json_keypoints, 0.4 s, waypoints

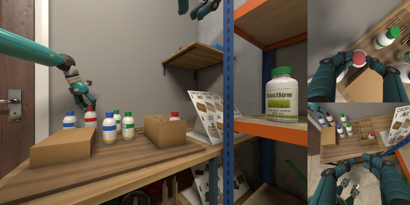R 384 42 373, 47 41 -78, 66 -75 0, 15, tips 0 -16 145, 12 16 147, -12 16 147. L 564 573 167, 50 3 -86, 9 -100 2, 25, tips 0 23 145, 12 -19 147, -12 -19 146. Base. Head 23 0. Camera 183 35 197, 92 39 0, 39 -92 0
{"right": {"points": [327.2, -7.4, 466.1, 372.8, 55.4, 372.9, 395.6, 29.3, 372.9], "thumb": [0.0, -16.3, 145.4], "index": [11.5, 15.5, 146.9], "middle": [-11.5, 15.5, 146.9]}, "left": {"points": [504.1, 569.5, 270.7, 566.2, 550.9, 167.2, 562.1, 595.9, 166.5], "thumb": [0.0, 23.1, 145.3], "index": [11.5, -19.4, 146.6], "middle": [-11.5, -18.9, 146.4]}, "base": [0.0, 0.0, 0.000], "head": [0.397, 0.001]}

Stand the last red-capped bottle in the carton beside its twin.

{"right": {"points": [327.0, -8.0, 466.0, 372.5, 55.0, 372.9, 395.4, 28.7, 372.9], "thumb": [0.0, -16.4, 145.4], "index": [11.5, 15.1, 146.8], "middle": [-11.5, 15.1, 146.8]}, "left": {"points": [508.5, 525.3, 338.5, 570.0, 514.5, 234.9, 567.2, 544.0, 234.5], "thumb": [0.0, 11.0, 141.3], "index": [11.5, -10.2, 143.5], "middle": [-11.5, -8.6, 143.3]}, "base": [0.2, 0.0, 0.000]}
